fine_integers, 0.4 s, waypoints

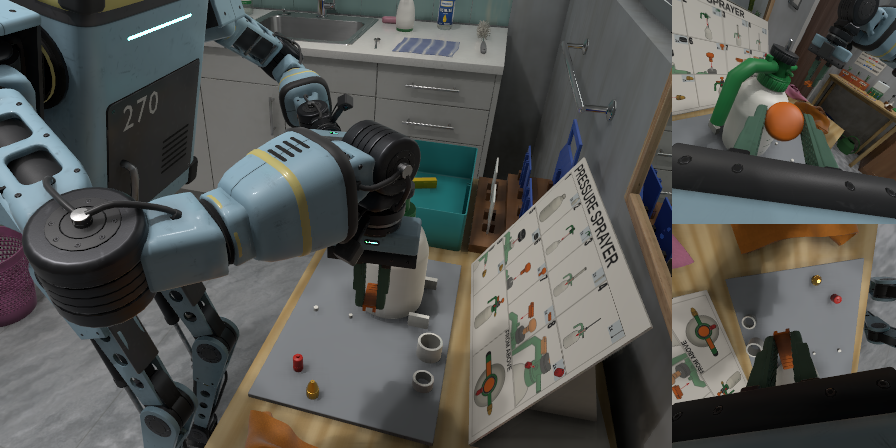R 509 -186 186, 0 0 -100, -100 -9 0, 17. L 397 120 207, 60 -79 -9, -76 -61 22, 39. Base. Camera 610 -708 651, -23 80 -55, 96 29 1
50941,-18603,18614,23171,-21212,105,1708,39710,12044,20688,17875,-6515,14539,3936,0,0,0

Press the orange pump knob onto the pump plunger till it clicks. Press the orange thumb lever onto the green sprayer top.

46284,-16932,24232,23408,-20976,17,715,41463,13392,24703,17824,-10465,12102,2829,2,3,-1
